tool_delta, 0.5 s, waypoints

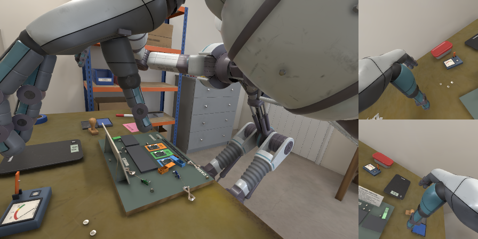R -304 31 717, 0 100 0, -87 0 -49, 119, tips 21 -14 152, 30 130 154, 6 130 155. L -107 87 209, 0 100 0, 87 0 49, 119, tips 22 14 152, 30 -130 154, 6 -130 154. Base. Camera 357, 3 31 95, 100 -9 0

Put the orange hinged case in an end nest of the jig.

B476499506
